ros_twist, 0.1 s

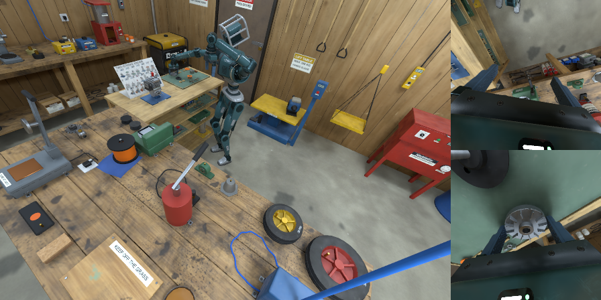R 419 -715 888, 2 -25 -97, 100 3 1, 81. L 390 357 1351, 0 0 -100, 0 100 0, 110. Base. Camera 906 1593 1887, -37 -62 -69, -90 41 12

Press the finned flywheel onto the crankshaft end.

right_twist: {linear: {x: 0.014, y: 0.029, z: 0.120}, angular: {x: 0.00, y: 0.00, z: 0.00}}
right_gripper: {position: 0.070}
left_twist: {linear: {x: 0.000, y: 0.000, z: 0.000}, angular: {x: 0.00, y: 0.00, z: 0.00}}
left_gripper: {position: 0.110}
cmd_vel: {linear: {x: 0.000, y: 0.000}, angular: {z: 0.00}}
